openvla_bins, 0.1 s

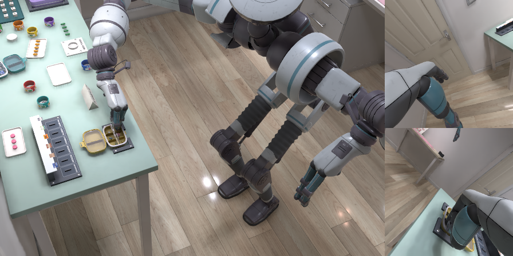R -277 -8 1657, -13 86 50, 46 50 -74, 0, tips 29 54 100, 26 61 154, 8 54 93. L 337 147 1203, -4 67 74, 79 -44 44, 119, tips 21 14 152, 30 -130 154, 6 -130 154. Base. Camera 2066, 4 -67 -74

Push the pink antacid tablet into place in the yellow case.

127 127 128 128 128 128 0 128 128 128 129 127 128 128 128 128 128 128 128 128 128 128 255 128 128 128 128 128 128 128 128 128 128 128 128
